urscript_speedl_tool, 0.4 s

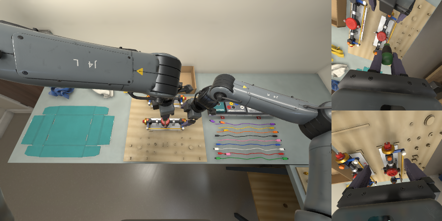R 102 628 247, -34 94 0, -1 0 -100, 94. L -4 484 206, -1 100 0, 20 0 -98, 28. Base. Head 0 66. Camera 763, 0 91 41, 100 0 0

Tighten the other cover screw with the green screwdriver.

speedl(in_tool([0.000, 0.000, 0.000, 0.00, 0.00, 0.00]), a=5) # right
rq_move(1) # right
speedl(in_tool([0.001, 0.001, 0.002, -0.02, 0.00, -2.22]), a=5) # left
rq_move(255) # left
set_base([0.000, 0.000, 0.000])
set_head([0.00, 0.00])
